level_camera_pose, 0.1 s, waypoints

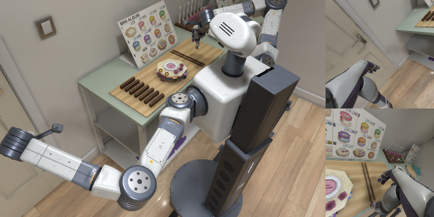R 202 738 1232, 0 100 0, -10 0 100, 60, tips 15 9 125, 24 84 125, 6 84 125, -10 40 66, -21 39 59. L -410 702 449, 0 100 0, 58 0 -81, 96, tips 15 12 123, 21 -106 124, 4 -106 125, -13 -107 122, -28 -104 102. Base. Camera 925, 1 72 69, 100 -1 0
R550685558500600500490500600060t500500500i500500500m500500500r500500500l500500500 L397676362500600500558500419096t500500500i500500500m500500500r500500500l500500500 B500500500

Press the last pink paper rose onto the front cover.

R556680561501600500491500600060l501500500 L398676362
